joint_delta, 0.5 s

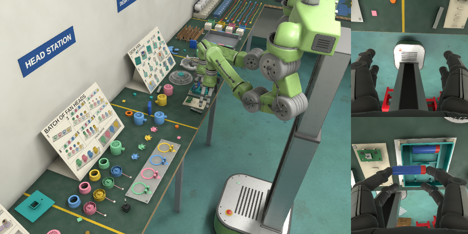R joints 12 -8 64 35 144 112 -138, 516 -291 82, 0 1 -100, -1 -100 -1, 61, tips 18 -38 147, 18 38 147, -18 32 146, -18 -31 146. L joints -32 -33 87 58 121 147 -117, 389 5 210, 0 0 -100, 0 -100 0, 126, tips 18 74 147, 18 -74 147, -18 -74 147, -18 74 147. Torso joints 785. Base. Camera 72 1331 1197, 27 -72 -64, -93 -37 3

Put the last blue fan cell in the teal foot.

R545571431463523448481485t500505499i500493499m500500499r500501499 L499499501500499500500500 B500500500
